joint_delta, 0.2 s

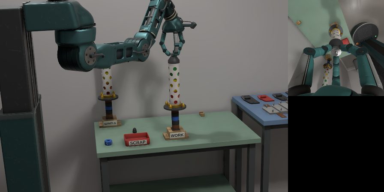R joints -50 78 62 -11 -101 -169, 483 451 394, 0 -1 -100, -83 -56 0, 28, tips 0 -22 152, 19 11 152, -20 11 152. Torso joints 572. Base. Camera 130 -1428 721, 11 96 -26, 99 -12 -4

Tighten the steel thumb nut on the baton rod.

R497502499483494525480t500517492i480489489m520488489 B500500500
